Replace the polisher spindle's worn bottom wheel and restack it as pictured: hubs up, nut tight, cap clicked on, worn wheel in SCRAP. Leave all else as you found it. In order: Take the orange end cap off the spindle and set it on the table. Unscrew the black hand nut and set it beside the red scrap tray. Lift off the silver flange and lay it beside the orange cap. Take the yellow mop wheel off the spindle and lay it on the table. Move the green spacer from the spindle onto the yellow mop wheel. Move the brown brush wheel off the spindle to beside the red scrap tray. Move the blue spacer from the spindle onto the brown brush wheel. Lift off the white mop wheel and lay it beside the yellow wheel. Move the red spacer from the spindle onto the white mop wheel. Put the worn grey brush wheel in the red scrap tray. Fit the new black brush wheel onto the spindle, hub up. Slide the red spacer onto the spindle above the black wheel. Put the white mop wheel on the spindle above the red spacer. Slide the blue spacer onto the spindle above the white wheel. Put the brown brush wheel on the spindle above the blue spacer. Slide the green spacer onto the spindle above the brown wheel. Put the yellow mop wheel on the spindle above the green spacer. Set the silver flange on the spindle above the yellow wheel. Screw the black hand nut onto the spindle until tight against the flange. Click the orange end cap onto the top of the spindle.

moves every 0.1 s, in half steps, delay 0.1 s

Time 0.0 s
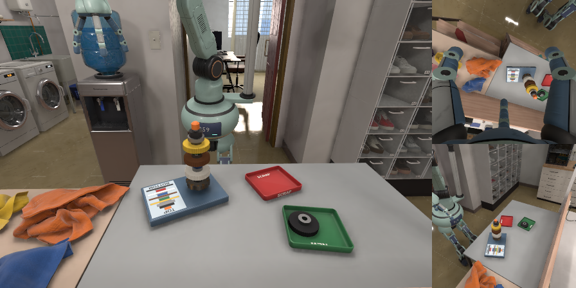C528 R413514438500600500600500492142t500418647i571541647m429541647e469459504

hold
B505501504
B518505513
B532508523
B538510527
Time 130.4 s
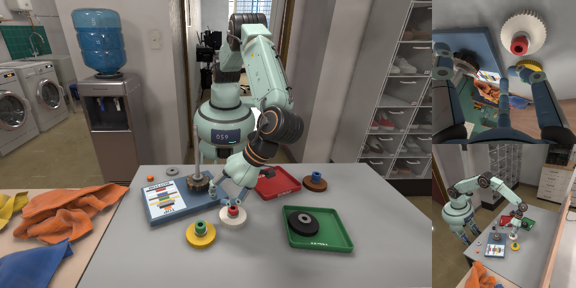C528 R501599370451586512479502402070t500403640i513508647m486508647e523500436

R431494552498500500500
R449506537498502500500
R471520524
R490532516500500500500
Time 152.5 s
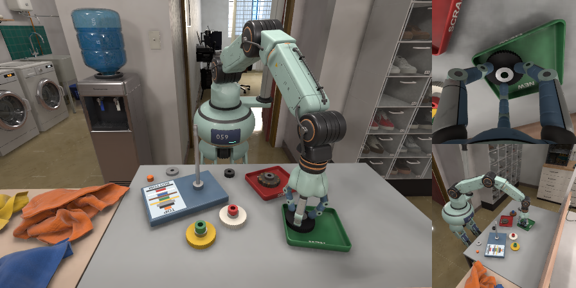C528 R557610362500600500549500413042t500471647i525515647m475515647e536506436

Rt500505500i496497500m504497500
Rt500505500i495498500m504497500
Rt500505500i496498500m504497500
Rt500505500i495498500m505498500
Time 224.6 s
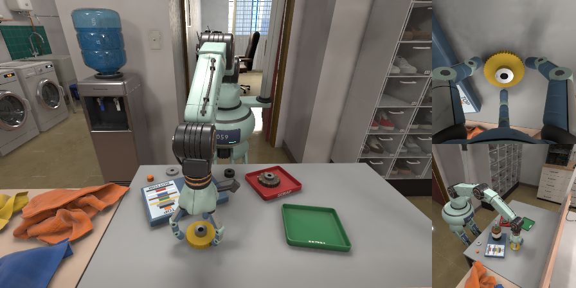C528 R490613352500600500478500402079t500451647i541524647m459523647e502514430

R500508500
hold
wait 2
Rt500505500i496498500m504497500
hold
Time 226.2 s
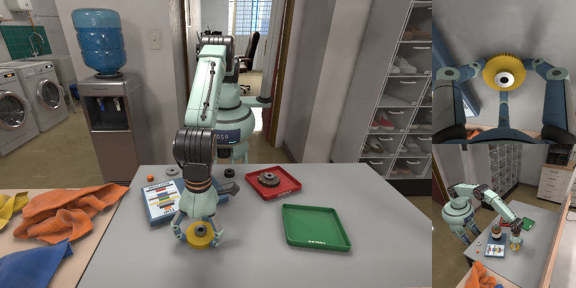C528 R490614352500600500478500402070t500458646i538522646m463521646e502515430

R499442506t500520495
R496420517
R495406525
R493406533
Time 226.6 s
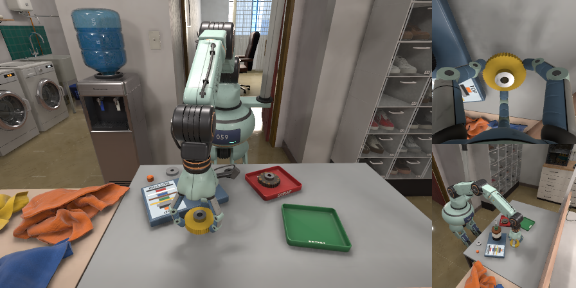C528 R490601354500600500478500402069t500458646i538522646m463521646e502507433

R491408540
R492406542
R493406539
R493408539
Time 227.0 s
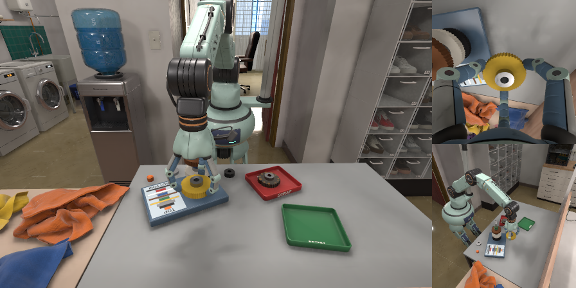C528 R488581362500600500478500402069t500458646i538522646m463521646e502490442

R492410542
R492408544
R493412549
R494418557
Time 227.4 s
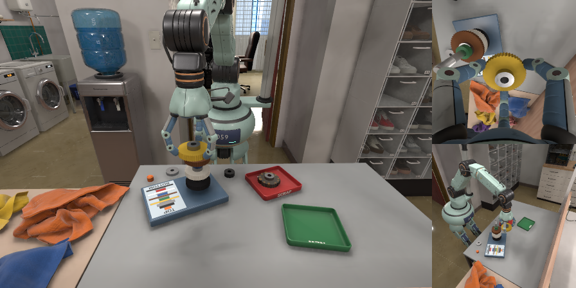C528 R487561371500600500478499402069t500458646i538522646m463522646e503477453

R496436569
R497460579
R501482577
R502500556
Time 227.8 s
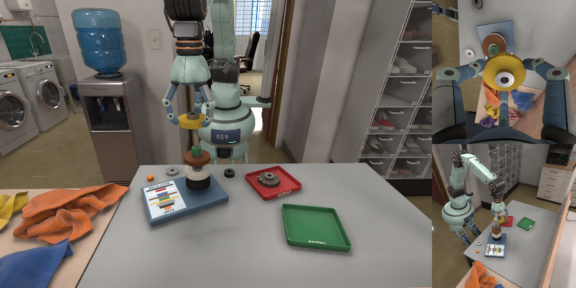C528 R486549387500600499478499402069t500458646i538522646m463522646e505464467

R501508534
R500506514
hold
hold
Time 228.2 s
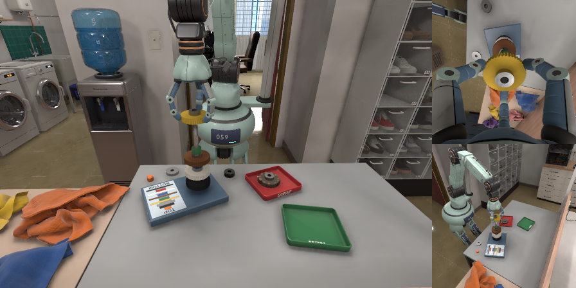C528 R486550393500600500478500402069t500458646i538522646m463522646e506460474

R502512498
R502524498
R502524498
R500520500
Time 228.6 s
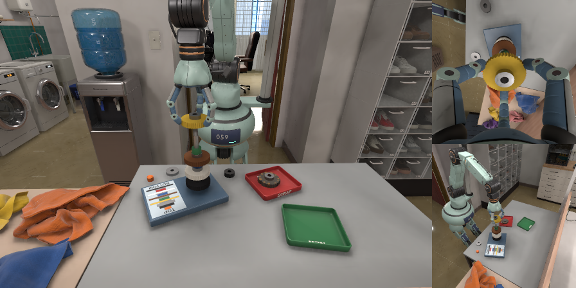C528 R486553393500600500478500402069t500458646i538522646m463522646e506461473

R500524500
R500532500
R500534500
R500532500
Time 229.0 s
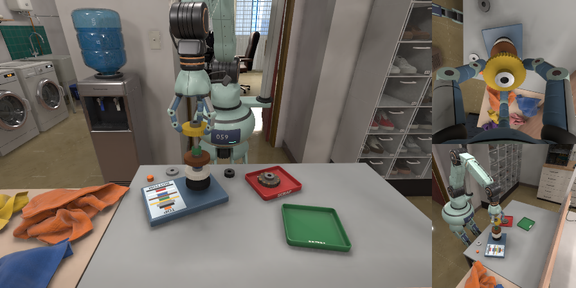C528 R486559393500600500478500402069t500458646i538522646m463522646e505462471

R500518500
hold
R500500500
hold
R500502500
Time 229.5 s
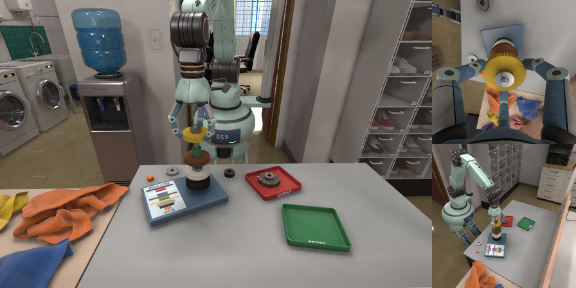C528 R486563393500600500478500402069t500458646i538522646m463522646e505463469

R500520500
R500540500
R500540500
R500528500
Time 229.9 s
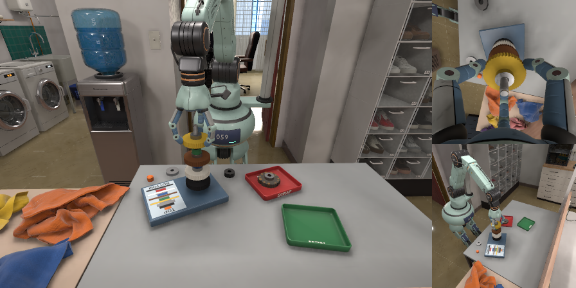C528 R486569393500600500478500402069t500458646i538522646m463522646e505464468

R500514500
R502506500
hold
hold
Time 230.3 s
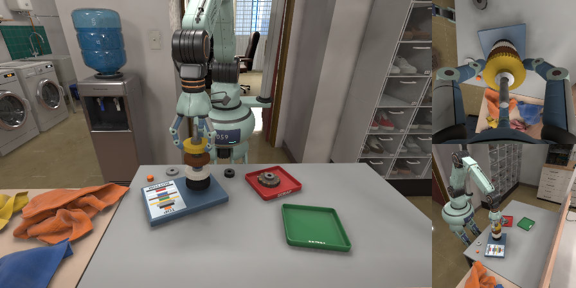C528 R486572393500600500478500402070t500458646i538522646m463521646e504465466

R500498500t500515497i481488495m519489495
Rt500505499i493496499m507496499
R500496500t500499500i501501500m499500500
R500494500t500497500i502502500m497502500
R500474500t500496500i504502500m496502500
R500450500t500490500i508505500m492505500
R500424500t500492500i506503500
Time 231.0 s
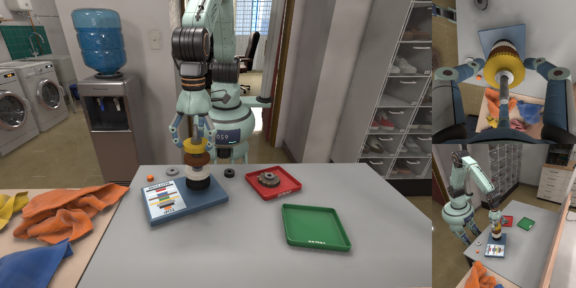C528 R486569393500600500478500402076t500454646i540523646m460523646e505464467

R498412502m496503500
R492428515500498500500t500499500m499501500
R484456530500494500500
R470486557500490500500
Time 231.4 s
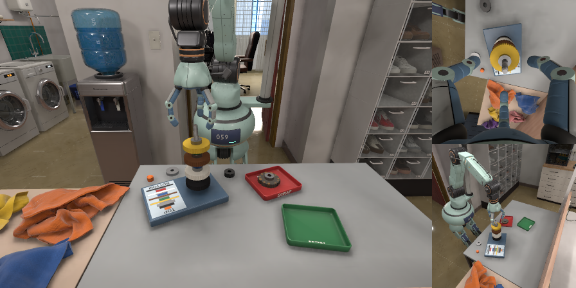C528 R486553394500600500479500402090t500447646i546526646m454527646e506460474

R458512575500486500500
R453540579500482500500
R453560569502482500500
R457578554502482502500
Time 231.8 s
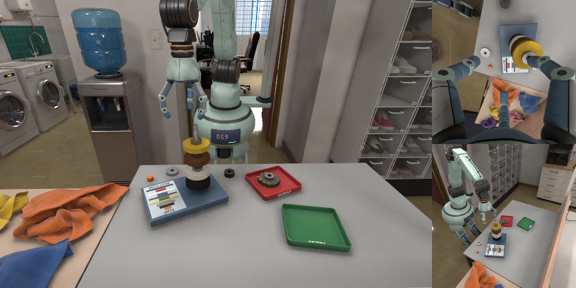C528 R478555409500600499489499401090t500446646i546526646m454527646e505455483

R461590542500482502500
R466598529500482500500
R471602520500484500500
R472606514500484502500
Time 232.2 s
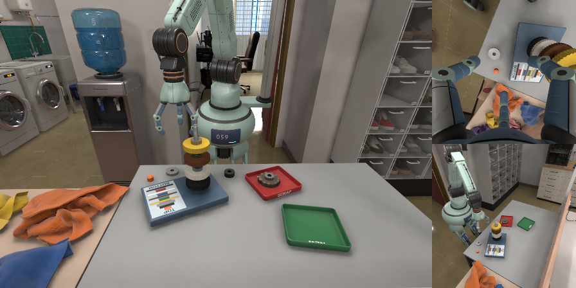C528 R469573419501600500503500400090t500446646i546526646m454527646e501458480

R473604512500484502500
R474600514500486502500
R476596513500486500500
R479576509500488500500
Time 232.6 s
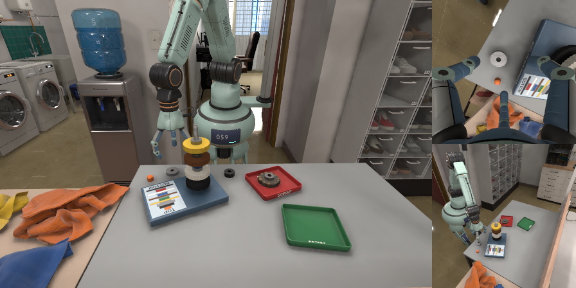C528 R463596422500600500515500401090t500446646i546526646m454527646e493466468

R487552506498492502500
R494526503
R498508502500500500500
hold
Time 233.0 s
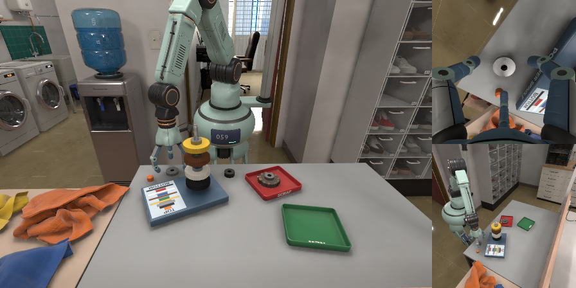C528 R460609423500600500521500402090t500446646i546526646m454527646e488472462

hold
R502516500t500506500i495497500m505497500
R502532500t500512500i489494500m510494500
R500532500t500512500m510494500
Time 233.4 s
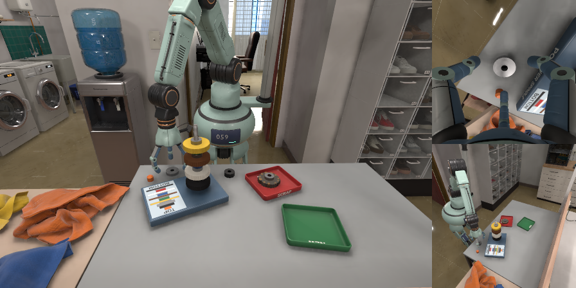C528 R460610423500600500521500402088t500448646i545526646m455526646e487473461

R500522500t500512500i490494500m510494500
Rt500503500i496498500m504497500
Rt500508499i489494498m511494498
R500500500t500503499i497498499m503498499
